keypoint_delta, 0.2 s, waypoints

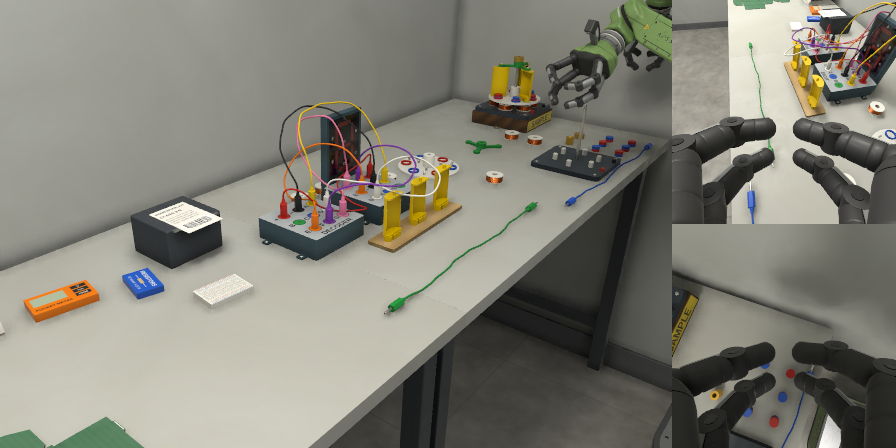R 796 338 1674, 17 87 47, 94 -1 -33, 11, tips 18 -14 131, 18 14 130, -18 16 147, -18 -16 146. L 464 331 1299, -69 52 -50, -59 0 81, 12, tips 18 14 131, 18 -14 130, -18 -16 146, -18 16 147. Base. Camera 560, 0 43 90, 100 0 0

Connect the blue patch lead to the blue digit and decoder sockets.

R513568459508476534516476531t500499500i500500500m500500501r500500500 L505514464529550529535551522t500501499i500500500m500500500r500501500 B500499500
